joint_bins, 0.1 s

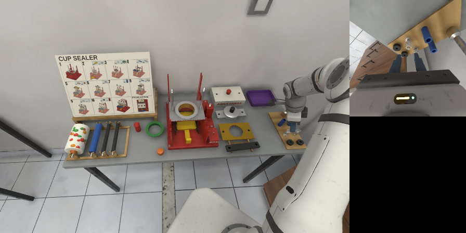R joints -8 45 93 -37 48 -65, 656 -15 92, 7 -44 -90, 99 16 0, 34. Torso joints 463. Base. Head 36 53. Camera -16 193 736, 48 35 -80, 59 -81 0

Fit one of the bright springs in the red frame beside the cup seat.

128 128 128 128 128 128 79 128 128 128 128 128 128
